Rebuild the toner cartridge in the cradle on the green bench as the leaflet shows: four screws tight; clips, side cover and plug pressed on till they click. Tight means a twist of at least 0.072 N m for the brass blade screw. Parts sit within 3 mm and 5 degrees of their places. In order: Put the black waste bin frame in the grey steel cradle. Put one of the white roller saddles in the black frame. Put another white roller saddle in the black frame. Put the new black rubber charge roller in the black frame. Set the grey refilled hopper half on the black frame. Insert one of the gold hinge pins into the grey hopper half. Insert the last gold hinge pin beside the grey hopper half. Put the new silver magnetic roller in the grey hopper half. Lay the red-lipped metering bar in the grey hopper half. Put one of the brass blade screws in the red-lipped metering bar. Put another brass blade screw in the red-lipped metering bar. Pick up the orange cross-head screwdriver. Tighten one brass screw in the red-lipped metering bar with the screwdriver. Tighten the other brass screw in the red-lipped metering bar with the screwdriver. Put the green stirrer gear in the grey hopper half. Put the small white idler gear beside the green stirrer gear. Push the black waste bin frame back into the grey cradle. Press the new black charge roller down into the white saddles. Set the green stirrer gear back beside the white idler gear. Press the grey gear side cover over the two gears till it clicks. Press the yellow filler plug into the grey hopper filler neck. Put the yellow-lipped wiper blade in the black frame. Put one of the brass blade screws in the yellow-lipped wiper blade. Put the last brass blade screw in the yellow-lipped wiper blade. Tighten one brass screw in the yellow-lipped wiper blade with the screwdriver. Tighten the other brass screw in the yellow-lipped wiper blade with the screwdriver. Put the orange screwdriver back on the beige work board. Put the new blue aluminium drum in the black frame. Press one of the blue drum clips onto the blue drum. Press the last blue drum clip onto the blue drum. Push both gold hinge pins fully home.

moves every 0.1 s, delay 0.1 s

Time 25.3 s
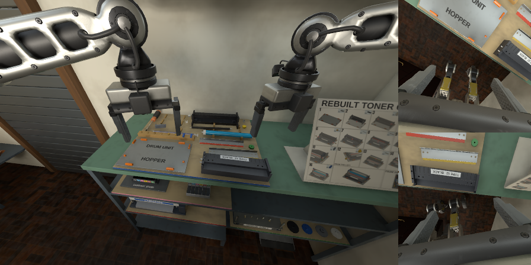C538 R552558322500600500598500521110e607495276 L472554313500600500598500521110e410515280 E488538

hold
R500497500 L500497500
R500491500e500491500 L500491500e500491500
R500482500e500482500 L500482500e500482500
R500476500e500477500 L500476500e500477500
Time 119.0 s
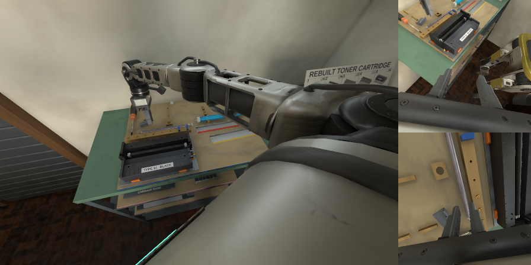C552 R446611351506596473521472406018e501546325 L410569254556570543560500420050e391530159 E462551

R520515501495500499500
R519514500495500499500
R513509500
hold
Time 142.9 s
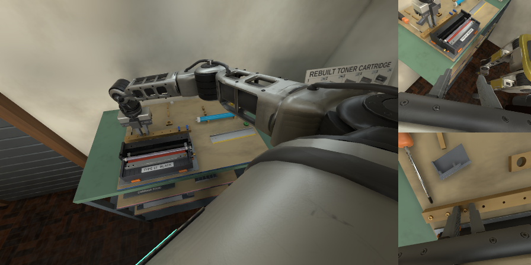C552 R439618340500600500598500522018e509548329 L410569254556570543561500421050e391530159 E462551

R501499500500500500482
hold
R500500500
hold
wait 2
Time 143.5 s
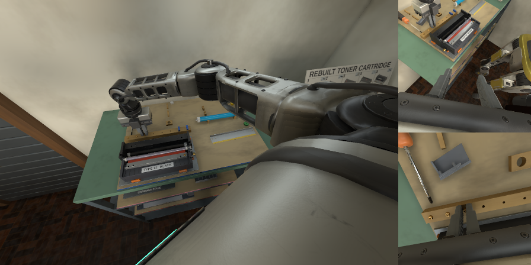C552 R439618340500600500598500522008e509548329 L410569254556570543561500421050e391530159 E462551

R500491498
R500481495
R500471486
R499466474
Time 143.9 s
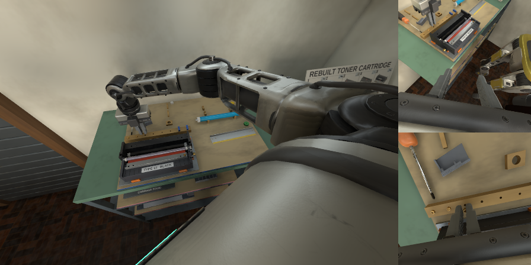C552 R439611337500600500598500522008e511544331 L410569254556570543561500421050e391530159 E462551

R498469461
R498477452
R498488445500500500500
R498497444
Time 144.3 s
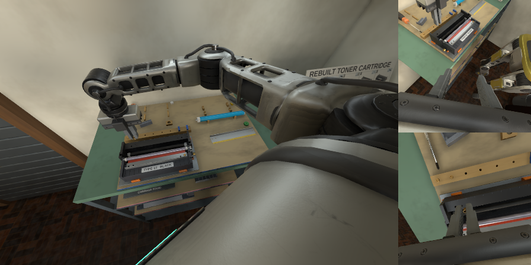C552 R439601318499600500598501522008e510540331 L410569254556570543561500421050e391530159 E462551

R498504448
R498508456
R499512473
R499514489
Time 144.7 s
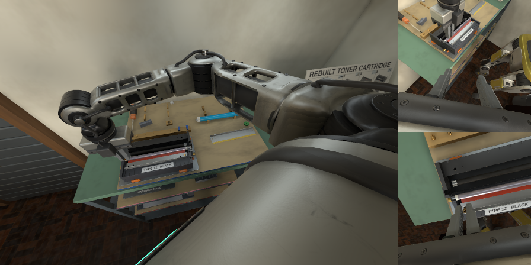C552 R438604300500600501598500522008e505543328 L410569254556570543561500421050e391530159 E462551

R500510498
R500504500
hold
hold
R500501501
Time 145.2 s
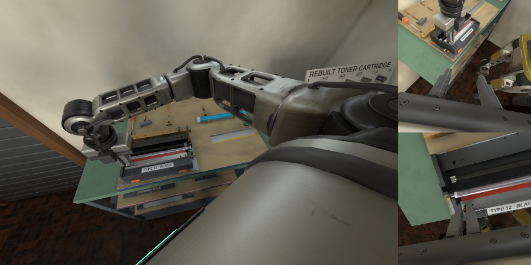C552 R438606299500600500598500522008e504544327 L410569254556570543561500421050e391530159 E462551

R500503501
R500504501
R500505500
R500505500
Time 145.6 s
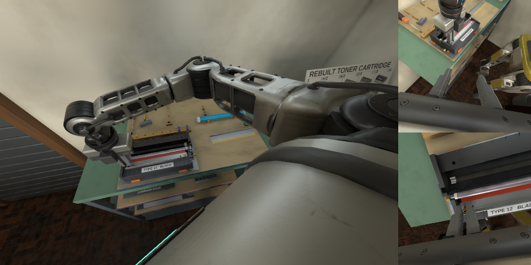C552 R438608299500600500598500522008e504545327 L410569254556570543561500421050e391530159 E462551

R500504500
hold
hold
R500501500500500500510
R500501500500500500505
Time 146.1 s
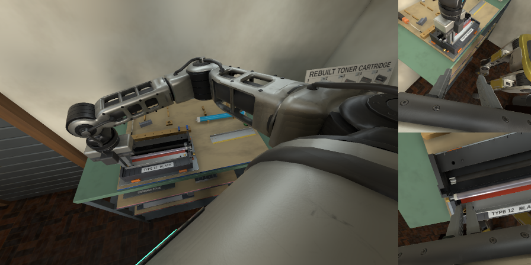C552 R438609299499600500598500522012e504545327 L410569254556570544561500421050e391530159 E462551

hold
hold
hold
hold
